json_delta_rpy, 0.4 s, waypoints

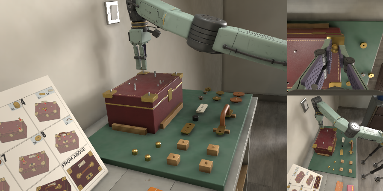R 866 -58 979, 0 0 -100, 4 -100 0, 13. Camera 333 851 1223, 48 -81 -34, -87 -48 -8

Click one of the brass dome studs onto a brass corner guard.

{"arm": {"position": {"x": 0.0, "y": -0.3, "z": -16.6}, "grip": 0.00}}
